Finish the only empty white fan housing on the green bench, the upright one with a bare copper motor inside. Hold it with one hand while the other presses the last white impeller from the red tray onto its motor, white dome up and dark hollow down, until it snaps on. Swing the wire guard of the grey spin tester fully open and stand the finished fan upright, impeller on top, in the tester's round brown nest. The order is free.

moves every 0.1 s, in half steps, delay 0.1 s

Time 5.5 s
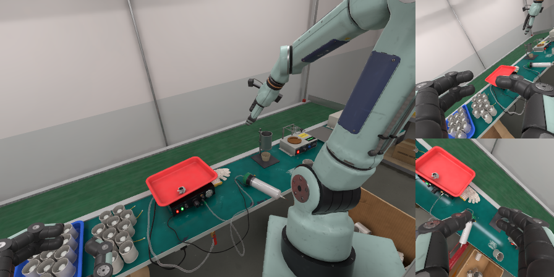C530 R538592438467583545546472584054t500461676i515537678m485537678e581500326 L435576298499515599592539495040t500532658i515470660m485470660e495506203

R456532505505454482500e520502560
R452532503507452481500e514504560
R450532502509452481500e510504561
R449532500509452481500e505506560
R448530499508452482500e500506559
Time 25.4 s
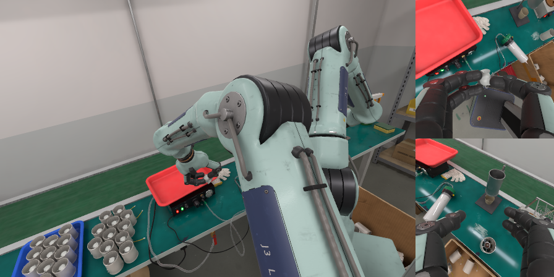C530 R606642457441565547556492582080t500448677i515551678m485551678e590531405 L484634394523592533597476499012t500521659i515486660m485487660e517533307

R589530563507550507500 L512514492463522531500
R586532565508548509500 L510512493469520525500
R583534568511546512500 L506510495475514520500
R581536569514544512500 L504508496484508512500m500503499
R579536566514542512500 L500506497491504505500t500496498i500503498
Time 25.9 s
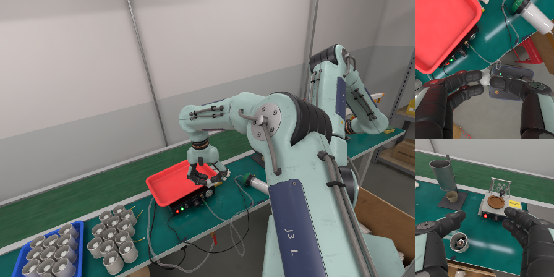C530 R632650476463556574588495548080t500448677i515551678m485551678e598549416 L486636391501600502599500484012t500521659i515486660m485487660e529545316

R565530560512538511500 L500502497
R551524548510532508500
R535516533507522505500
R520512522506514503500
R509506513
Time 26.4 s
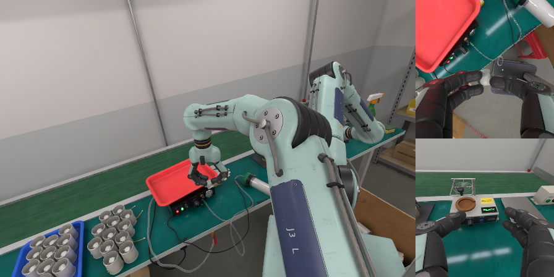C530 R648656489480548585597500523080t500448677i515551678m485551678e601559420 L486637391500600500599500483012t500521659i515486660m485487660e529546316

R503502506501504501500
hold
hold
hold
hold
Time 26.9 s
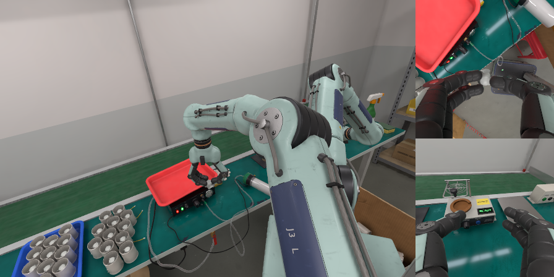C530 R648657490482547586598500521080t500448677i515551678m485551678e601560421 L486637391500600500599500483012t500521659i515486660m485487660e529546316

R488508514
R476518527
R462530542
R456532550
R456526556
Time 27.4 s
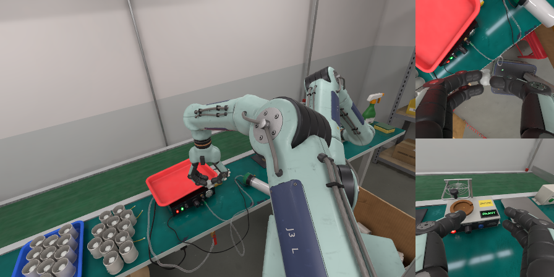C530 R642662498481547586598500521080t500448677i515551678m485551678e597564424 L486637391500600500599500483012t500521659i515486660m485487660e529546316

R460512557
R471496548
R478478536
R489456521
R494440511
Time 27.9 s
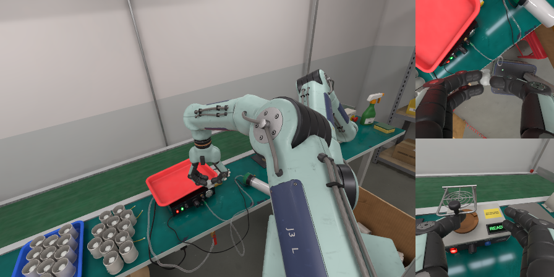C530 R635660509481547586598500521080t500448677i515551678m485551678e591563426 L486637391500600500599500483012t500521659i515486660m485487660e529546316

R495434510
R492436515
R489442524
R484446530
R478450539
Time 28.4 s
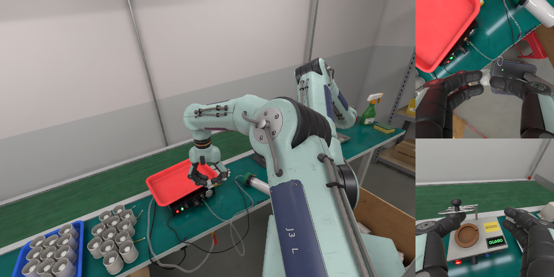C530 R633645513482547586598500521080t500448677i515551678m485551678e588554422 L486637391500600500599500483012t500521659i515486660m485487660e529546316

R477458543
R475468550
R473476551
R473486548
R478492541
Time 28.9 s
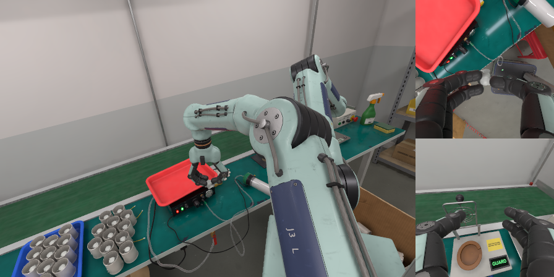C530 R626636527481547586598500521080t500448677i515551678m485551678e583551422 L486637391500600500599500483012t500521659i515486660m485487660e529546316

R486498529t500499499
R489498518
R494500511
R495500507
R505500485t500500501
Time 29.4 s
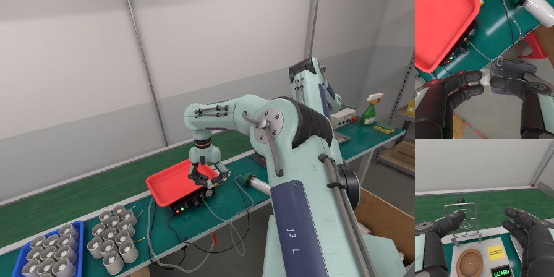C530 R625636530481547586598500521081t500447675i515551678m485551678e582552423 L486637391500600500599500483012t500521659i515486660m485487660e529546316

R515500460
R521504422501500499500
R515506397503496500500
R509514387504494502500
R503520387506492503500 L500500500
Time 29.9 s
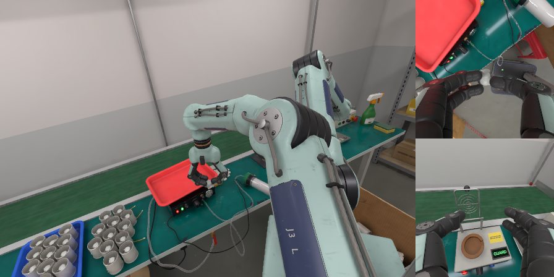C530 R627638511480545587597500523081t500448676i515551678m485551678e585545418 L486637391500600500599500483012t500521659i515486660m485487660e529546316

R502526388506492503500
R500530390506492503500
R501534391504492502500
R501540391504492502500
R501544394504490504500
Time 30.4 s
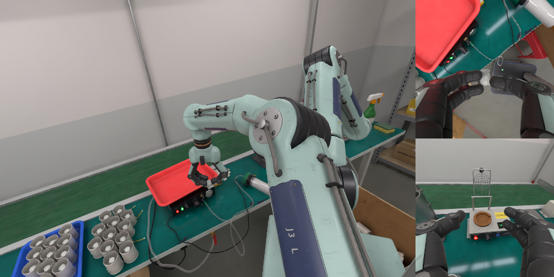C530 R627644485475541588596499527081t500448676i515551678m485551678e591544415 L486637391500600500599500483012t500521659i515486660m485487660e529546316

R500548395504490504500
R501554397506492503500
R501558400506492503500
R501560402506492503500 L500500500
R501560405504494502500
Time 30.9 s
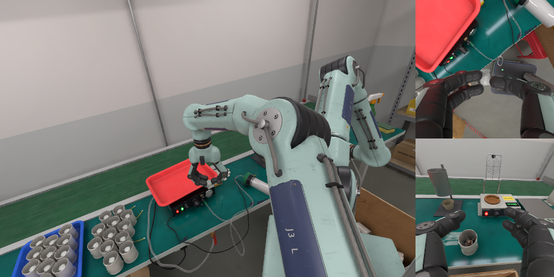C530 R627659456468537588594500534081t500448676i515551678m485551678e610556414 L486637391500600500599500483012t500521659i515486660m485487660e529546316

R500552419504494502500
R500542438
R501530459501496501500
R500518473
R501508486
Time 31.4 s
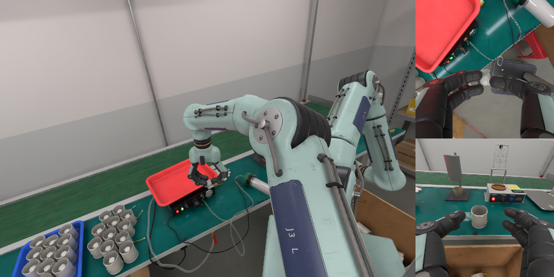C530 R627669442466534587593500537081t500448676i515551678m485551678e622565410 L486637391500600500599500483012t500521659i515486660m485487660e529546316

R500504492
hold
hold
hold
R492510510
R483524520
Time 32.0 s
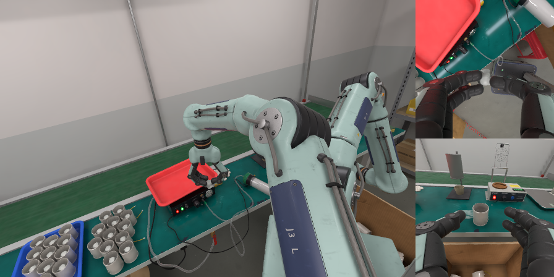C530 R627670441465535587593500537081t500448676i515551678m485551678e623567410 L486637391500600500599500483012t500521659i515486660m485487660e529546316

R471538531
R467544538
R467544541
R472536544500500500500
R480526537
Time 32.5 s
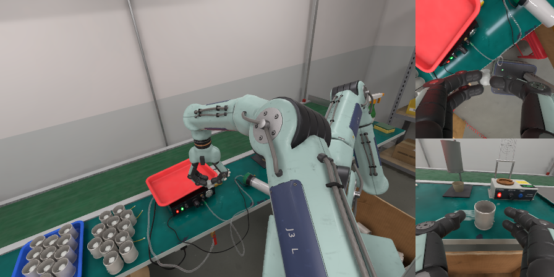C530 R620680450465534587593500537081t500448676i515551678m485551678e620574415 L486637391500600500599500483012t500521659i515486660m485487660e529546316

R486516529
R491510519
R495508512
R498504507
hold
